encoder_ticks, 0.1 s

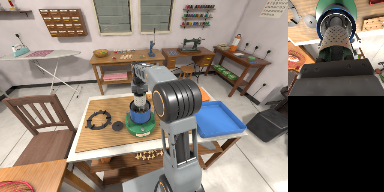R joints 0 19 89 0 73 8, 527 3 299, -1 0 -100, -14 -99 0, 33. Torso joints 506. Base. Camera 21 140 744, 73 -24 -64, -31 -95 0
2045,2265,3055,2051,2875,2142,33,506,0,0,2048

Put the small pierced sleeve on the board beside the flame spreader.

2041,2266,3054,2051,2875,2146,38,507,0,0,2048
